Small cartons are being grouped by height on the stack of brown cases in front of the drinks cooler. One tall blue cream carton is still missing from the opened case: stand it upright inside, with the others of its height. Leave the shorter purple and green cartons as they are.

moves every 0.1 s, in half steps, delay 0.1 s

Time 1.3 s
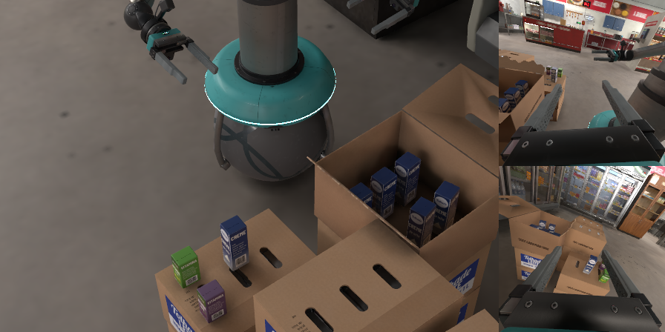C546 R460794608562517423428474436080e438745708 L553790653418511444443471577080e582744737

hold
R500504500 L500504500
R500514500e500514500 L500514500e500514500
R500528500e499530502 L500528500e502530501
R500542500e500542500 L500542500e500542500
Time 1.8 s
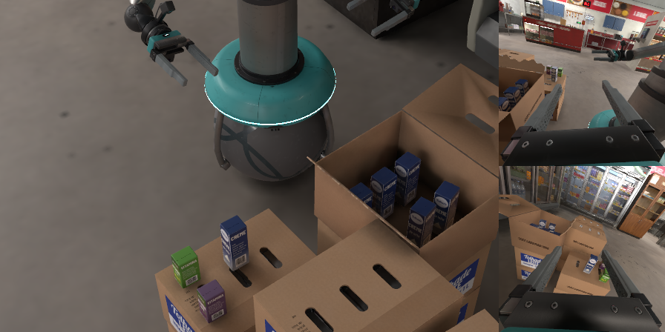C546 R460796608562517423428474436080e438746708 L553793653418511444443471577080e582745737

R500552500e501546496 L500550500e498546495
R500550500e501546496 L500550500e498546495
R500546500e501544498 L500546500e499544497
R500542500e500542500 L500544500e500542500
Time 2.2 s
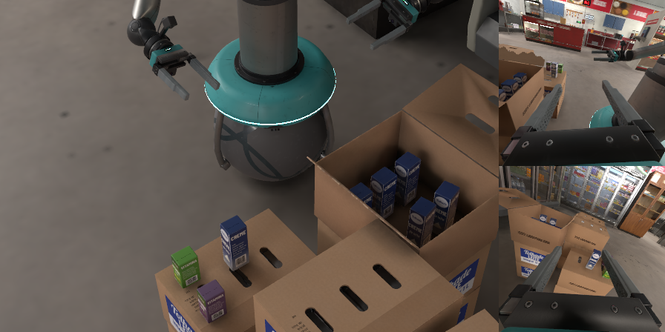C546 R460806608562517423428474436080e439755707 L553803653418511444443471577080e582755737

R500540500e500542500 L500542500e500542500
R500542500e500542500 L500542500e500542500
R500544500e500542500 L500542500e500542500
R500542500e500542500 L500542500e500542500
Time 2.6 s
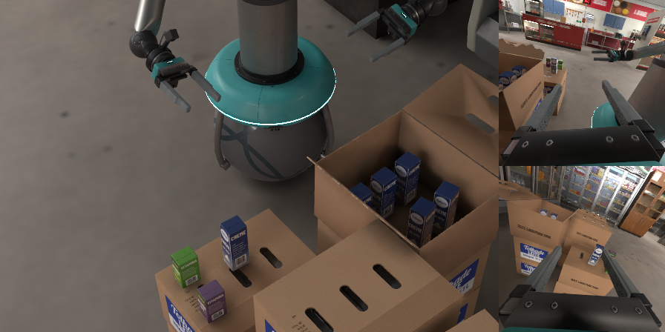C546 R460817608562517423428474436080e439767707 L553814653418511444443471577080e582766736

R500540500e499540502 L500540500e499540502
R500538500e499540502 L500538500e501540503
R500532500e496538505 L500532500e504538506
R498520499e496528505 L500520500e504528508
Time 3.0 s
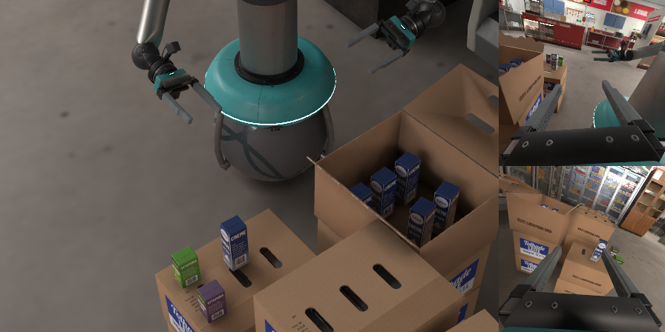C546 R460824608562517423428474436080e439774707 L553821652418511444443471577080e582773736

hold
hold
hold
L500502500
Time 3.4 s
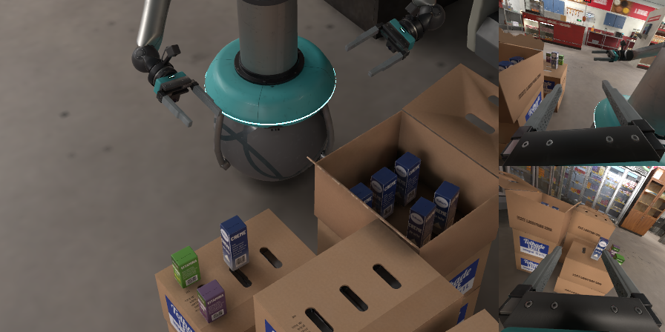C546 R460826608562517424428474436080e438777708 L553823653418511444443471577080e582776738

hold
E500462
hold
hold
hold
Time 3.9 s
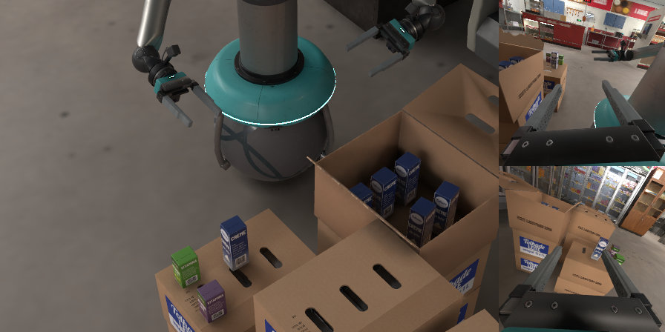C546 R460826608562517423428474436080e438777708 L553823653418511444443471577080e582777738

hold
hold
R502502488502500501500
R506502472506502502500
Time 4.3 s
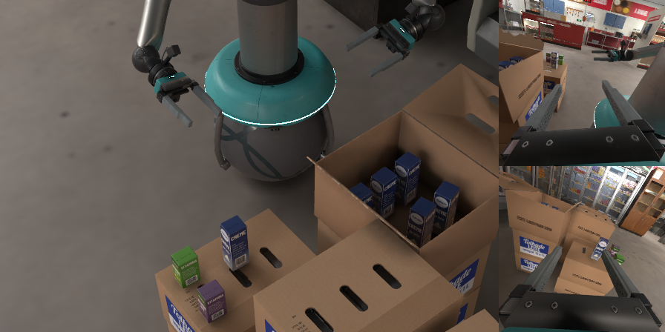C546 R460826608562517423428474436080e438777708 L553823653418511444443471577080e582777738

R508502448512504502500
R510504427519506505500
R510504410527508508500
R510502408529508508500
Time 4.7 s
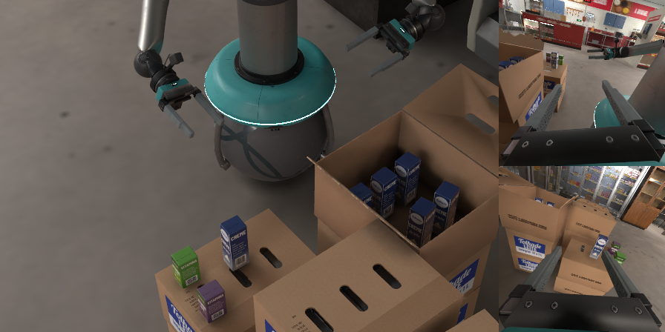C546 R462827597560525424427478436080e433778702 L553823653418511444443471577080e582777737

R506500432521508506500
R503500463514506503500
R502502477510504502500e463480461
R502500477510502502500e469482461
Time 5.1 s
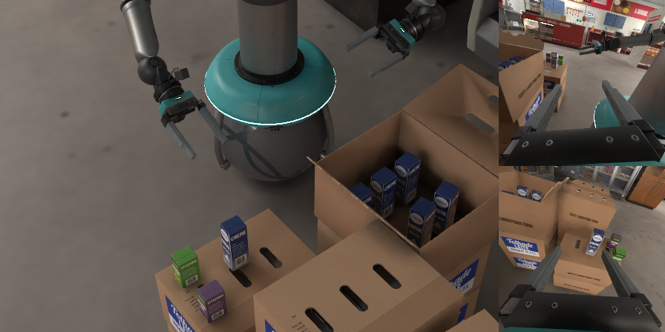C546 R463826582554539426424485436080e417774687 L553823653418511444443471577080e582777738

R502500477509502503500e465478455
R501502479509502503500e462470448
R499506478509504503500e465466445
R500502477510504502500e471470445
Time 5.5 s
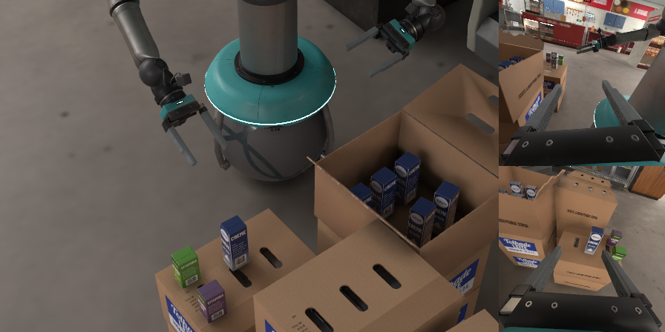C546 R464826577552545428424487437080e410769677 L553823653418511444443471577080e582777738

R508498456515504501500e510514466
R510502433522506504500e548554468
R509508418527510508500e563560449
R511514410529510508500e567550422
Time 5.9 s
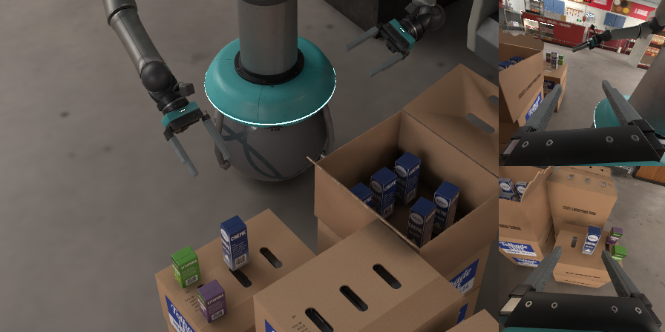C546 R465826568549554432422492438080e412771668 L553823653418511444443471577080e582777737

R517518413525508507500e574542414
R520524427519506507500e569528423
R519524447511504504500
R514520467
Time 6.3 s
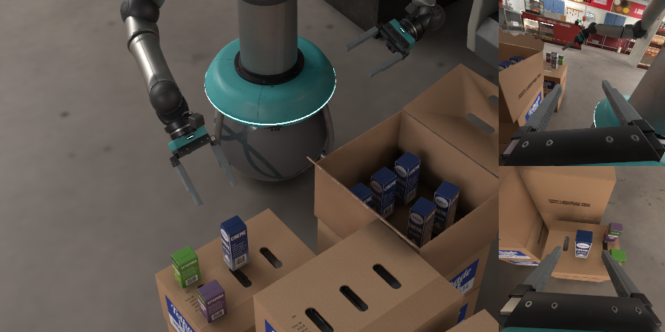C546 R469830550542568440418499442080e427780651 L553823653418511444443471577080e582777738

R509514482
hold
hold
R500500500
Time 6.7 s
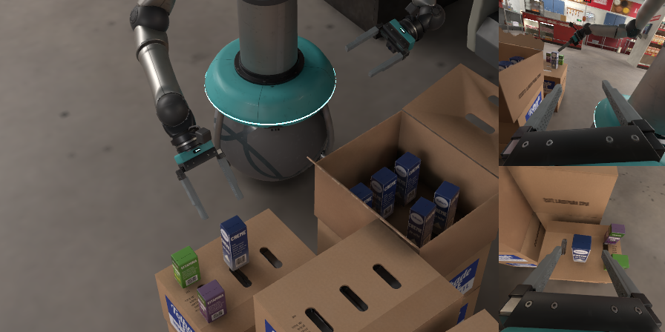C546 R471833545541569441418500443080e431780645 L553823653418511444443471577080e582776737

hold
R503502497
R508508490
R516516480498504499500
R526526469498506499500
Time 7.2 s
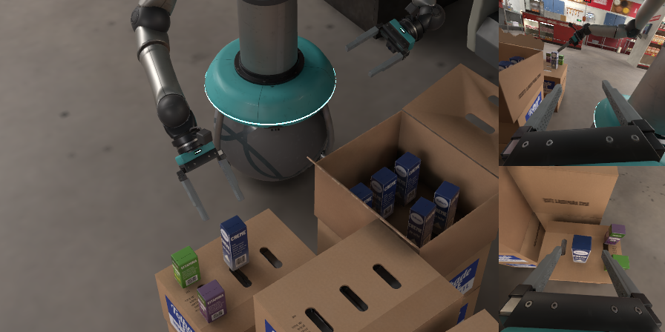C546 R472834544541569441418500443080e432781645 L553823653418511444443471577080e582777737

R530534464498506499500
R526532465498504499500
R520528473500502500486
R513518481
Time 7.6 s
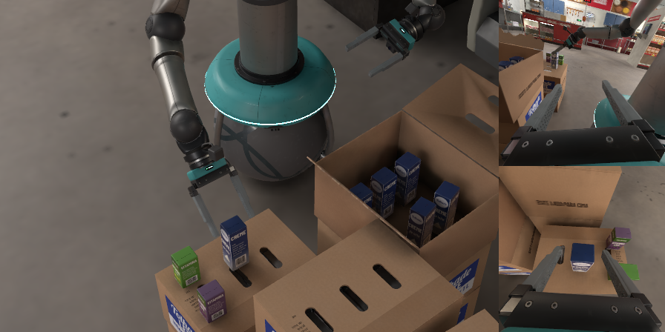C546 R478841536539568438416500446079e443782636 L553823653418511444443471577080e582777737

R506512489
hold
hold
R500500500500500500476
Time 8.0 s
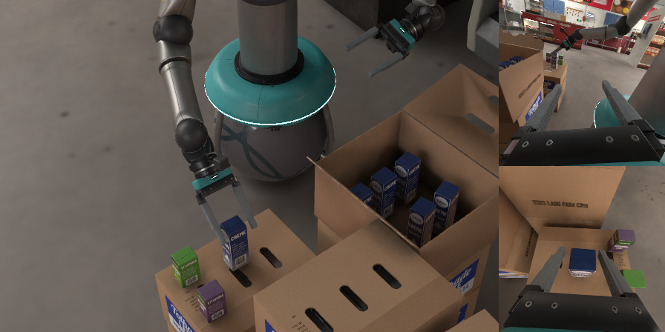C546 R479844534539568438416500447066e445781635 L553823653418511444443471577080e582777737

hold
hold
hold
R500500500500500500493
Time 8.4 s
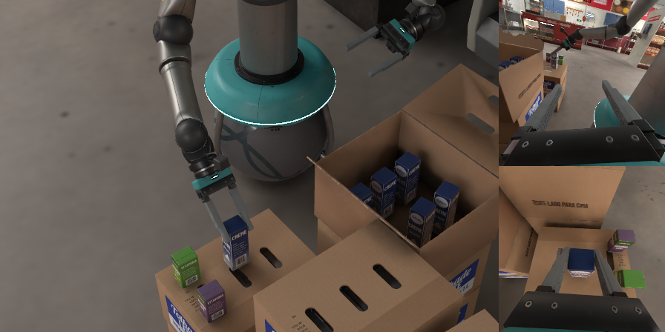C546 R479843534539568438415500447046e445781635 L553823653418511444443471577080e582777737

hold
hold
R500488500
R500472500
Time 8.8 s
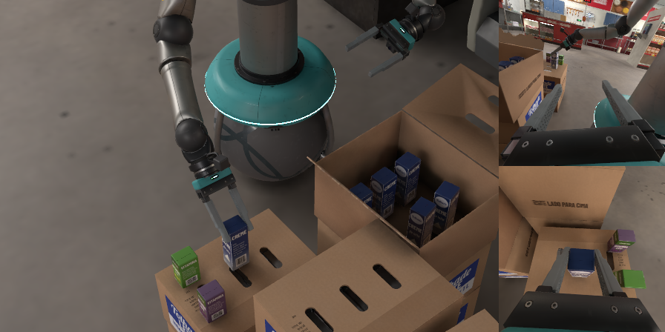C546 R479843534539569439416500446046e445781635 L553823653418511444443471577080e582777737

R501444498
R503422499
R504402499e487502512
R506394500e512510509
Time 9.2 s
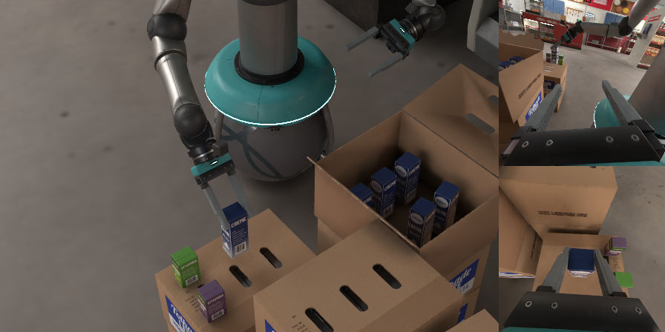C546 R480830534539569439415500447046e442781637 L553823653418511444443471577080e582777737

R513394500498498499500e533514502
R521394501e550512493
R531396503500498500500e564508483
R541400504500498500500e577502477
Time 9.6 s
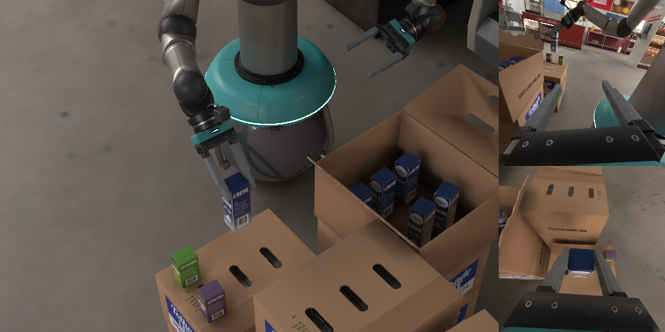C546 R483808535539568439416500446046e447783637 L553823653418511444443471577080e582777738

R556406505498496499500e591496473
R567412508e595488473
R577422511500496500500e596484476
R585432512e592478480
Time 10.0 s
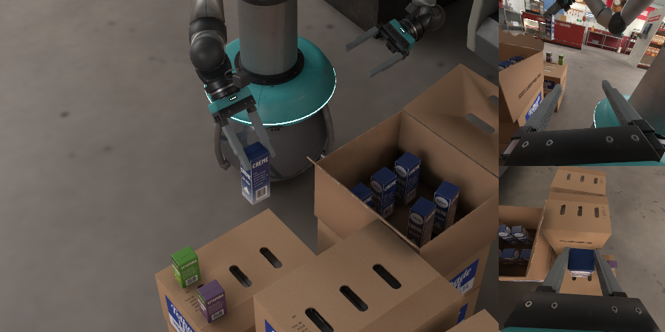C546 R497786537541568440417500444046e470782631 L553823653418511444443471577080e582777737

R593446513500496500500e595476492
R599454515e597472502
R603466516501496498500e590474510
R605476517
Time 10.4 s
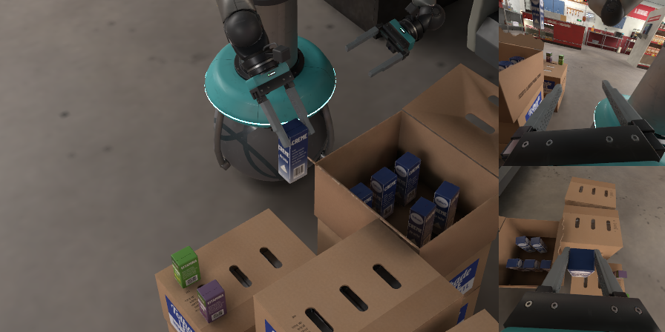C546 R515777540542569440418500442046e486778630 L553823653418511444443471577080e582777737

R605488517500496500500
R605496517
R605508517498498499500
R602522518499498497500
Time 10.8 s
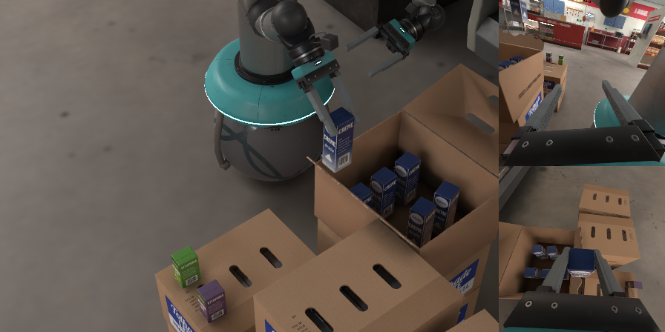C546 R541776544543569442420500440046e502772635 L553823653418511444443471577080e582777738

R596538516e525494520
R586554514500498500500e510500514
R564574511e500508513
R544586508
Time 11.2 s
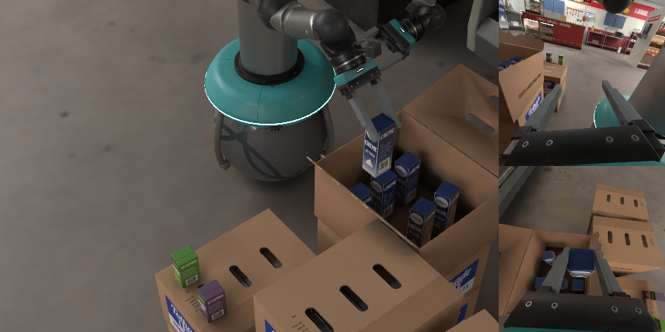C546 R558786547544568442420500439046e505771638 L553823653418511444443471577080e582776737

R523584506
R509570503
R499550502
R498530499
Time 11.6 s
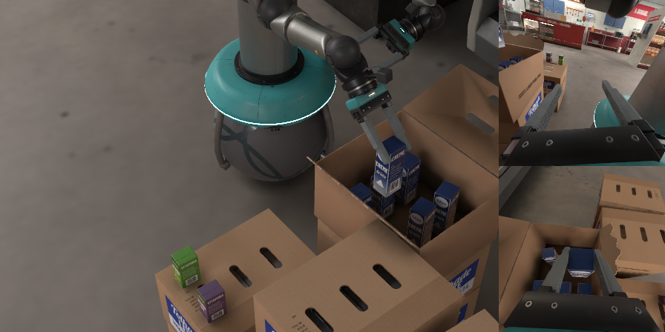C546 R563803548544568442421500439046e504774641 L553823653418511444443471577080e582777737

R498512499
hold
hold
R499508502
R499520502
